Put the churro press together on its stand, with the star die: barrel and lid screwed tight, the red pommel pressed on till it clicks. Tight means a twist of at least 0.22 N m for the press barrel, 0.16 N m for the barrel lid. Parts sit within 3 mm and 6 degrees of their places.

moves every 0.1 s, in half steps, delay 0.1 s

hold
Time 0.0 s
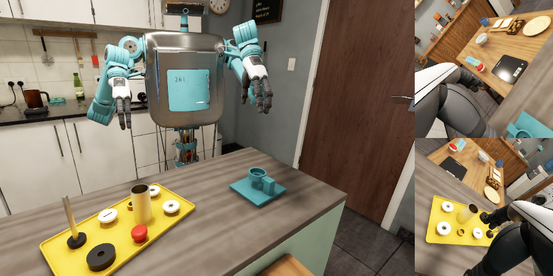C522 R434551414500600500530500405096t515488623i524605624m506606625e388558462 L533534401500600500470500595096t515512623i521394624m504394625e552535471

hold
Ri501500500
Ri502500500m501500500
Rm502500500
Rm502500500
hold
Ri501500500
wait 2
R500506500 L500506500e494510499
R500522498e479508494 L500522500e486530497
R501538496502500500500e464514487 L500538498e481548494
R501548496e474526487 L500542498e481554492
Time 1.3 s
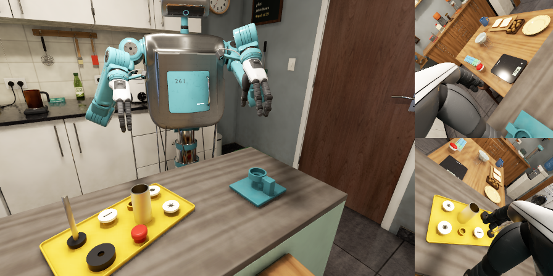C522 R434553414500600500530500405096t515488623i524605624m506606625e386559462 L534536401500600500470500595096t515512623i521394624m504394625e551538471

R501544496502500500500e493534493 L500534500e481548492
R500526498502500500500e501524496 L500518502e481530494
Le484512497
hold
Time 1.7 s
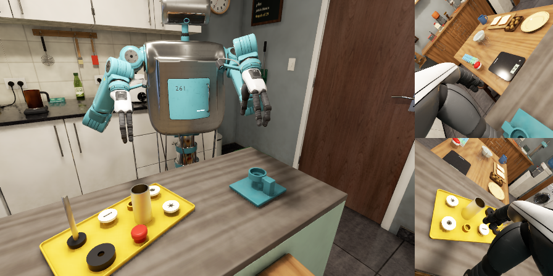C522 R434561413499600502530502405096t515488623i524605624m506606625e383564460 L534543401500600500470500596096t515512623i521394624m504394625e547547469

hold
hold
B500500501
B500502509
B500505523
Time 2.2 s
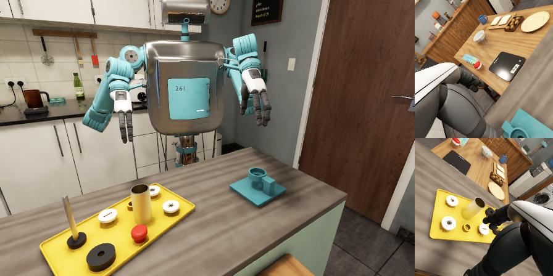C522 R434561413500600502530502405096t515488623i524605624m506606625e383564460 L534543401500600500470500595096t515512623i521394624m504394625e546548469

B500508538
B500510551
B500512561
B500514567
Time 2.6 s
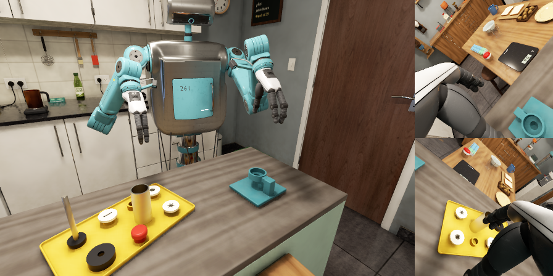C522 R449561411499600502540502408096t515488623i524605624m506606625e393564453 L549543409500600500460500592096t515512623i521394624m504394625e554548479

B500515570
B500514569
B500513564
B500511556
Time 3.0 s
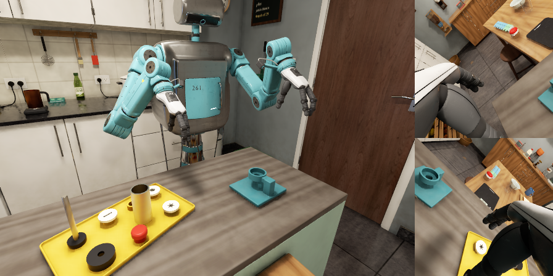C522 R480561411499600502558502419096t515488623i524605624m506606625e416564440 L578543431500600500442500581096t515512623i521394624m504394625e568548500

B500509546
B500507533
B500504517
hold
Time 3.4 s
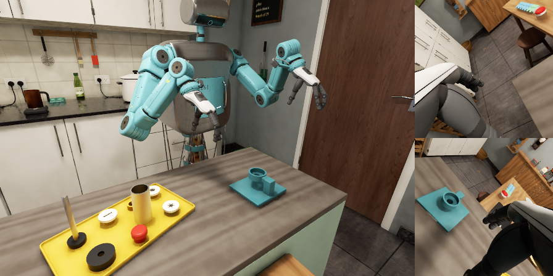C522 R500561416498600501569502428096t515488623i524605624m506606625e433564435 L594543449500600500431500572096t515512623i521394624m504394625e575548515

hold
hold
hold
hold
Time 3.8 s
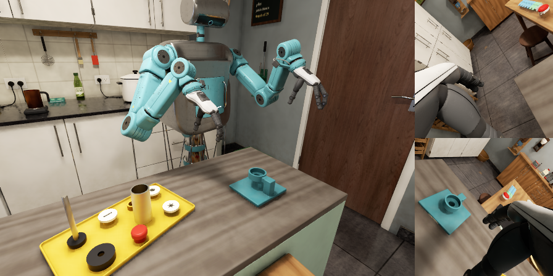C522 R500561416499600502570502428096t515488623i524605624m506606625e434564435 L595543450500600500430500572096t515512623i521394624m504394625e575548516

R498506487500504500500t500505501i500491501m500494500e485492493
R495514471500510500500t500510501i500486501m500489500e468480486
R492526444500520500500t500512501i500486500m500488500e453470481
R488536423498528500500t500513500i500490500m500488500e461478489
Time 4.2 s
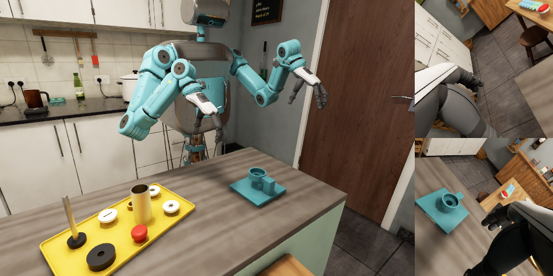C522 R500563413498600502567502426090t515493624i524596626m506601625e431562433 L595543450500600500430500572096t515512623i521394624m504394625e575548516

R484544408498534498500t500510500i500495500m500490500e478492500
R481548403498538498500t500505500i500497500m500495500e493502507
R470552407498540500500t500503500i500498500m500499500
R456558417498540500500t500508500i500496500m500497500
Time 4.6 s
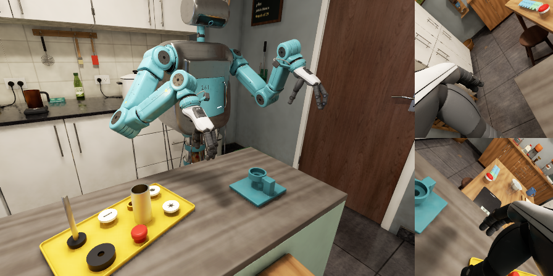C522 R498570397499600502552502414067t515506624i524587625m506588625e425560432 L595543450500600500430500572096t515512623i521394624m504394625e575548516

R442564428498540500500t500502500i500499500m500499500
R432566441496540499500t500499500i500501500m500499500
R427564454496536499500
R429558467498532500500
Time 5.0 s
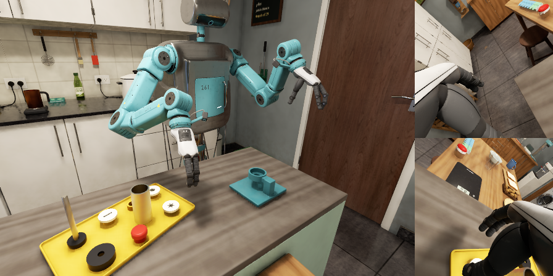C522 R488582381500600502525502403060t515510624i524585625m506586625e422562437 L595543450500600500430500572096t515512623i521394624m504394625e575548516

R445544480498524500500
R463528489498514502500
R481512494498506502500
hold
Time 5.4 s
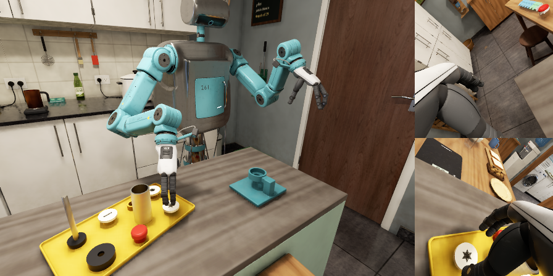C522 R475594374500600500504500400063t515508624i524586625m506586625e417563442 L595543450500600500430500572096t515512623i521394624m504394625e575548516

hold
hold
R502510500
R502520500
R502536502
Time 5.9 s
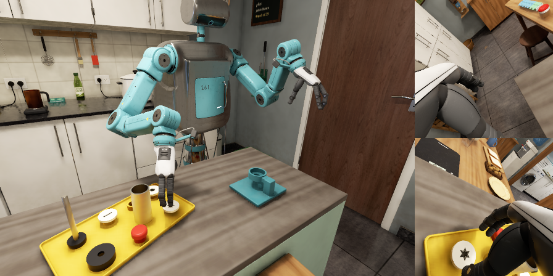C522 R474595374500600499503499400063t515508624i524586625m506586625e417563443 L595543450500600500430500572096t515512623i521394624m504394625e575548516

R502544502
R502540502
R500528500
R500514500
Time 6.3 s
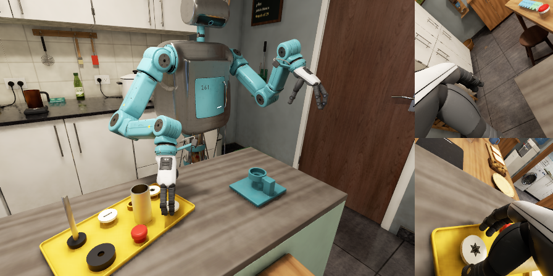C522 R474602374500600500504500400063t515508624i524586625m506586625e418565445 L595543450500600500430500572096t515512623i521394624m504394625e575548516

hold
hold
Rt500503500i500497500m500497500
Rt500505500i500495500m500495500
Ri500495500m500495500
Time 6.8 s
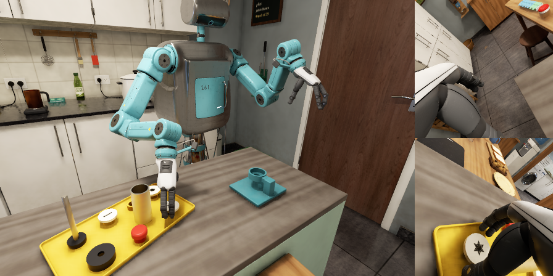C522 R474604374500600499504499400061t515509624i524585625m506585625e418566446 L595543450500600500430500572096t515512623i521394624m504394625e575548516

Rt500505500i500495500m500495500
Rt500504500i500495500m500495500
Rt500504500i500495500m500495500
Rt500504500i500495500m500495500
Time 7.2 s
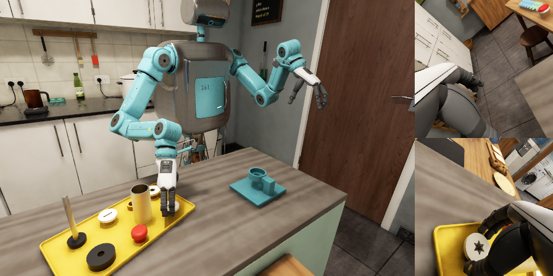C522 R474604374500600500504500400049t515514624i524578625m506579625e418566446 L595543450500600500430500572096t515512623i521394624m504394625e575548516

Rt500504500i500495500m500495500
Rt500499500i500495500m500495500
Rt500503500i500499500m500499500
Rt500510499i499497500m500497499
Rt501517497i499495499m500495498
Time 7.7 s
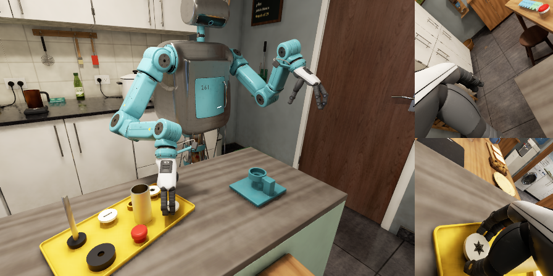C522 R474604374500600499503499400044t515514625i524574626m506574626e418566446 L595543450500600500430500572096t515512623i521394624m504394625e575548516

R500498500t501517497i499493499m500493498
R500488500t501517497i499491498m500491497
R504472501i499490498
R519454508502496500500
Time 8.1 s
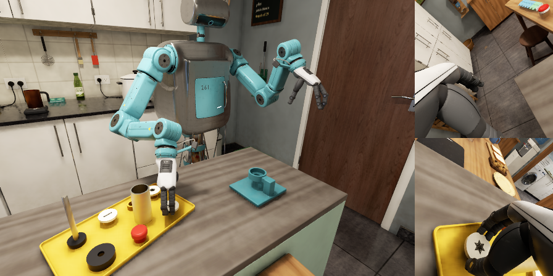C522 R474603374500600500503500400041t515518624i524574626m506575625e418566446 L595543450500600500430500572096t515512623i521394624m504394625e575548516

R540444517502492500500m500491498
R568452529500486500500
R589464537500480500500e543502475
R598472540500476500500
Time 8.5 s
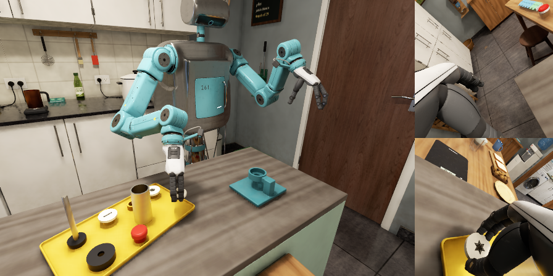C522 R480594377500600500507500400041t515518624i524574625m506574625e422565442 L595543450500600500430500572096t515512623i521394624m504394625e575548516

R600474541500476500500
R600474543500478498500
R600474543502478498500
R600476543502476500500
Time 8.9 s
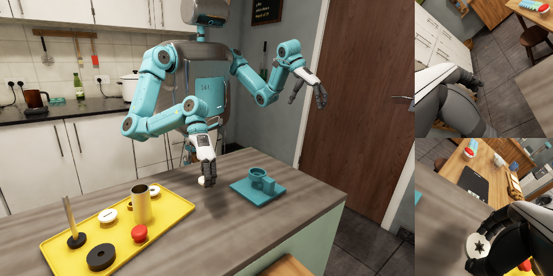C522 R503588387500600500526500403041t515518624i524574625m506574625e434566438 L595543450500600500430500572096t515512623i521394624m504394625e575548516

R602478543500476500500
R602482543500476498500
R600486543500476498500
R596490540500478500500
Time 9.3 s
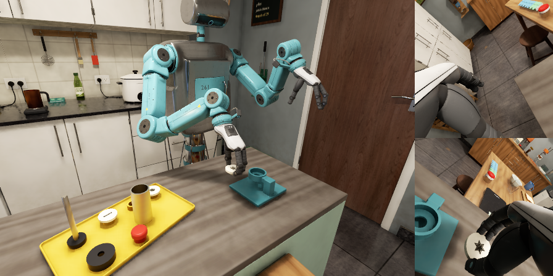C522 R524583396500600500542500409041t515518624i524574625m506574625e450566436 L595543450500600500430500572096t515512623i521394624m504394625e575548516

R589494537500480500500
R566498528500486498500
R541500518500490498500
R519498508
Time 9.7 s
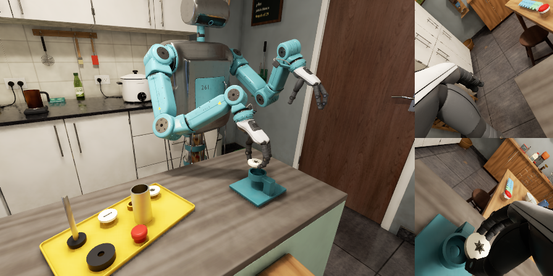C522 R541582403499600500553500415041t515518624i524574625m506574625e464565436 L595543450500600500430500572096t515512623i521394624m504394625e575548516

R506500503
hold
hold
hold
R500500500
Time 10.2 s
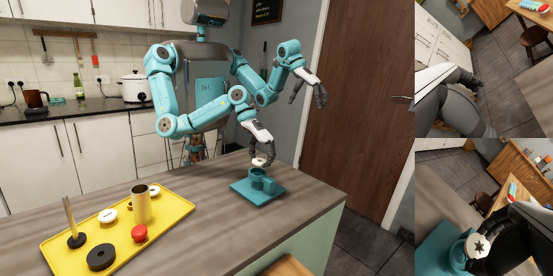C522 R545582405500600500556500417041t515518624i524574625m506574625e466564437 L595543450500600500430500572096t515512623i521394624m504394625e575548516

R500502500
R500510502
R497520504e490504500
R497528504
R498530502
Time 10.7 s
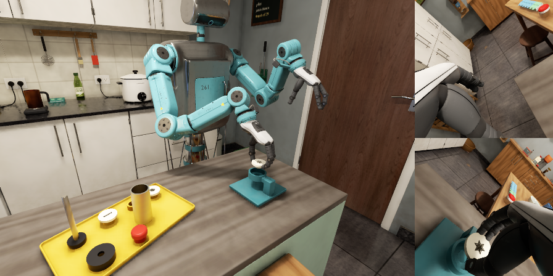C522 R545583405500600500556500417041t515518624i524574625m506574625e465565437 L595543450500600500430500572096t515512623i521394624m504394625e575548516

R500528500
R500522500
hold
hold
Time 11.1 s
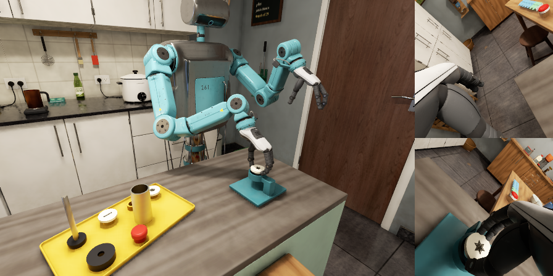C522 R544589405500600500556500417041t515518624i524574625m506574625e463566438 L595543450500600500430500572096t515512623i521394624m504394625e575548516

R500500500
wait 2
Rt501509499i500496499m500496499
Rt501500500i500499500m500499500
Rt500499500i500501500m500501500
Rt500499500i500502500m500502500
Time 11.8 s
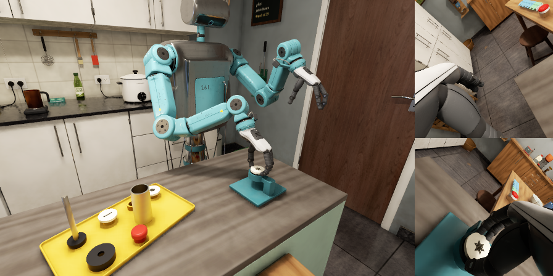C522 R544590405500600500556500417043t516516625i524574625m506574625e463566438 L595543450500600500430500572096t515512623i521394624m504394625e575548516

Rt500499500i500503500m500503500
Rt500498500i500503500m500503500
Rt500494500i500507500m500509500
Rt500495500m500507500
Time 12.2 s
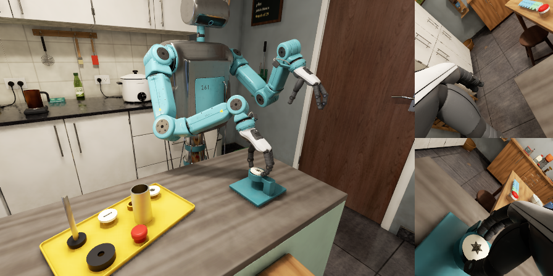C522 R544590405500600500556500417047t516514625i524577625m506577625e463566438 L595543450500600500430500572096t515512623i521394624m504394625e575548516

Rt500497500m500504500
hold
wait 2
R500490502
R495480503
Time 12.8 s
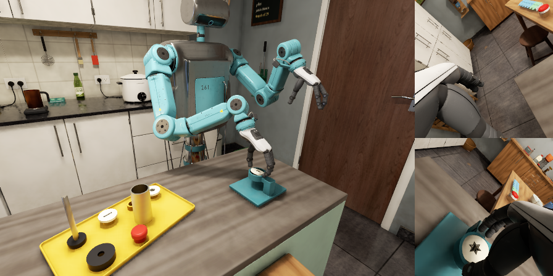C522 R544590405500600500556500417058t515510625i524583625m506583625e463566438 L595543450500600500430500572096t515512623i521394624m504394625e575548516

R483482515
R471492525
R470502529
R475506524
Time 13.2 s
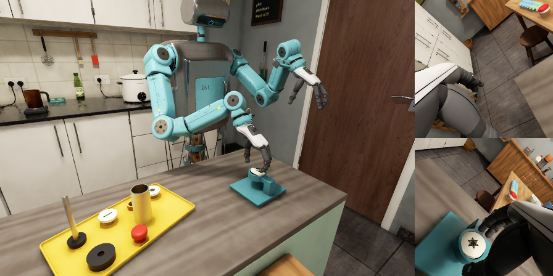C522 R541587408500600500556500417058t515510625i524583625m506583625e461567439 L595543450500600500430500572096t515512623i521394624m504394625e575548516

R485510514
R491510502
R494510497
R497508495
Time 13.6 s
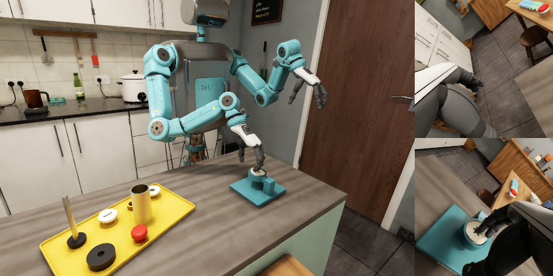C522 R537588411500600500556500417058t515510625i524583625m506583625e457569440 L595543450500600500430500572096t515512623i521394624m504394625e575548516

R496500497
R496492497
R496486497
R496486497
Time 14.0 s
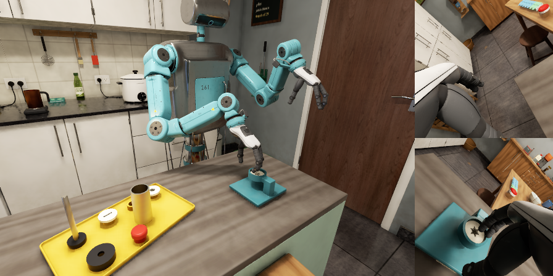C522 R537588411500600500556500417058t515510625i524583625m506583625e456569440 L595543450500600500430500572096t515512623i521394624m504394625e575548516

R498492498
hold
R500500500
hold
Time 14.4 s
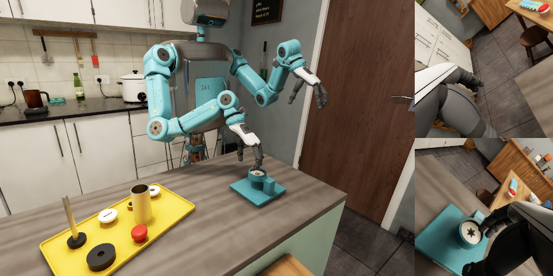C522 R536587410500600500556500417058t515510625i524583625m506583625e456569440 L595543450500600500430500572096t515512623i521394624m504394625e575548516

hold
R498486500t500496500i500504500m500504500 L494506497498504498500t500496501i500505501m500505500
R494472497 L485516491495508495500e505512517
R478460488500496500500 L474528485489514492500i500505501m500505500e512520533
R456458476500492500500 L467538480486520489500t500494500i500505500m500505500e518524544
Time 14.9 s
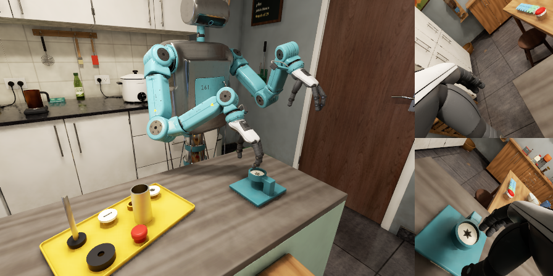C522 R535583410500600500556500417064t515507625i524586625m506587625e457568439 L593545448503600497433504574095t515508624i521399625m504398625e575549518

R430470461500490500500 L462544477484524489500t500494500i500505500m500505500e522524549
R411486451500488500500 L460546476484526489500t500495500i500504500m500505500e525518551
R402494447500486500500 L460546476481526490500t500495500i500504500m500505500e520518548
R400494447500486500500 L460548476481526490500t500494500i500505500m500505500e504526543
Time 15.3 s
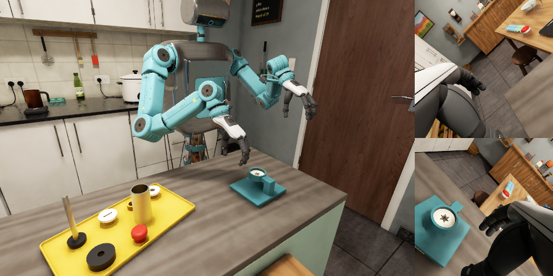C522 R520578401500600500563500422065t515506625i524587625m506587625e445565434 L585554443510598485448518584082t515502624i521405626m504404625e579553527

R402494447502486500500 L462548477481524492500t500494500m500505500
R402494447500486500500 L462546477481524492500t500494500i500504500m500505500e475540534
R402496447500488502500 L462546477479526492500t500494500i500505500m500505500e473538534
R402496447500488502500 L462546477479526494500t500495500m500505500
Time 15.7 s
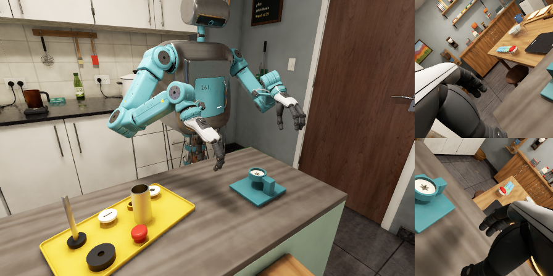C522 R499576390501600500570500429065t515506625i524587625m506587625e423559433 L577564437512595470465532588069t515495624i521411625m504410625e578560535

R402494447500486500500 L464548477479524494500t500495500i500505500m500505500
R402494447500486500500 L466548475479524494500t500495500i500505500m500505500
R402496447500486500500 L464546475478524496500t500495500i500505500m500505500
R402496447500488502500 L464546475480524498500t500496500i500505500m500505500
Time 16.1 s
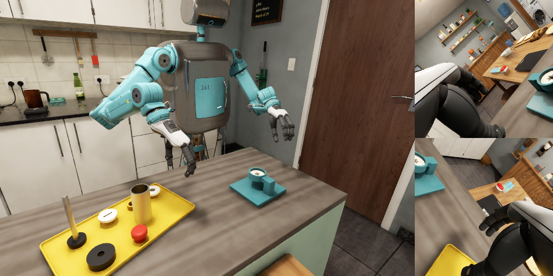C522 R478575379501600500577500436065t515506625i524587625m506587625e408551435 L569574431510588454483547587057t515489624i521417625m504416625e574565542

R406496448500488502500 L466548477480524498500t500496500i500505500m500505500
R415496454500488502500 L467544478480524498500t500496500i500505500m500505500
R437496466500490500500 L475534483484518501500t500496500i500505500m500505500
R459498478 L484522489489512502500t500496500i500505500m500505500
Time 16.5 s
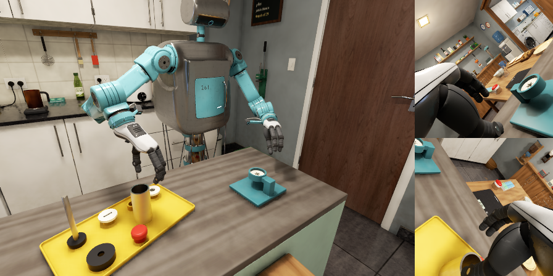C522 R460574368500600500583500444065t515506625i524587625m506587625e401546437 L562583426502581441498559581046t515484624i521423625m504423625e572567545

R480500488500498502500 L491512494494506501500t500496500i500505500m500505500
R494500497 L498502498498502500500t500496500i500505500m500505500
Lt500496500i500505500m500505500
Lt500496500i500505500m500505500
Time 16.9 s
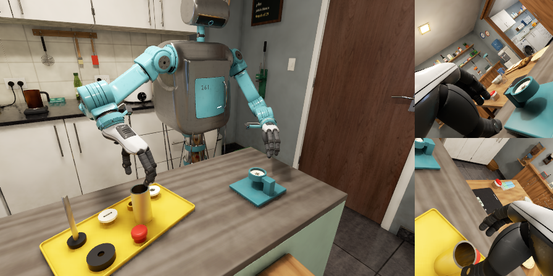C522 R456574366500600500584500445065t515506625i524587625m506587625e400545436 L560585425499579438501562579035t515480624i521429625m504429625e572567545

Lt500496500i500505500m500505500
L500500500t500496500i500506500m500505500
Lt500496500i500506500m500505500
Lt500496500i500506500m500505500
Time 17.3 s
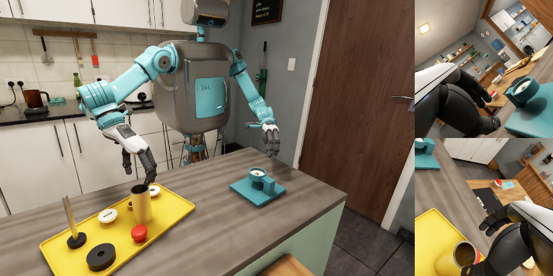C522 R456574366500600500584500445065t515506625i524587625m506587625e400545436 L560585425499579438501562579024t516475624i521436626m504435625e572567545

Lt499496500i500506500m500505500
Lt499495500i500506500m500505500
Lt500495500i500506500m500505500
Lt500495500i500506500m500505500
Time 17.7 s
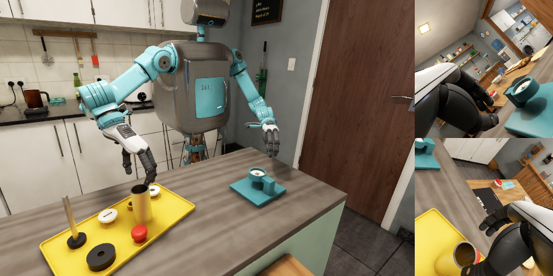C522 R456574366500600500584500445065t515506625i524587625m506587625e400545436 L560585425499579438501562579012t515470624i521443626m504441625e572567545

Lt500495500i500506500m500505500
Lt500495500m500505500
R500504500 Lt500495500m500504500
R500518500 Lt500495500
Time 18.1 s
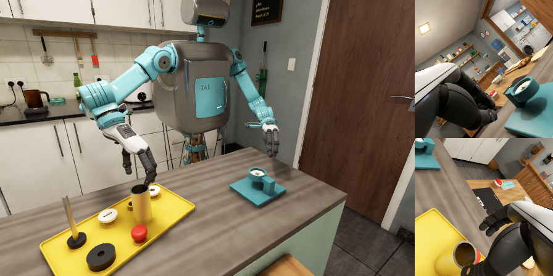C522 R456574366500600500584500445065t515506625i524587625m506587625e400545436 L560585425499579438501562579001t515464624i521449626m504447626e572567545

R500534500 Lt500495500
R498550500 Lt500496500
R498556500 Lt501490496i499507497m500504498
R500550500 Lt502482493i499512495m500506497
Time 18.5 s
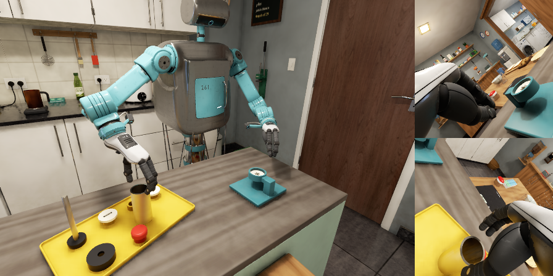C522 R456582366500600500584500445065t515506625i524587625m506587625e401547438 L560585425499579439501562579000t515460625i521449626m504449626e572567545

R500536500 Lt502483493i499512495
R500518500 Lt502490496i499508497m500502499
Lt501499499i500502499m500499500
R500500500 Lt500500499i500502499
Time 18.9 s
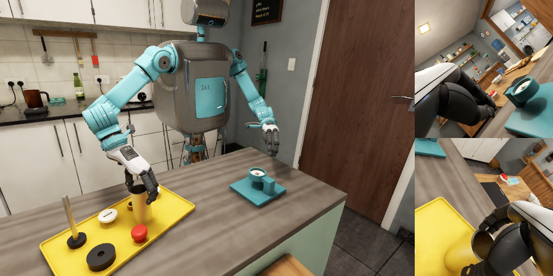C522 R456588366500600500584500445065t515506625i524587625m506587625e402550439 L560585425499579438501562579000t515458624i521450626m504451624e572567545

hold
Rt500501500i500499500m500499500 Li500502499
Rt500505500i500495500m500495500
hold
Rt500504500i500495500m500495500
Rt500504500i500495500m500495500
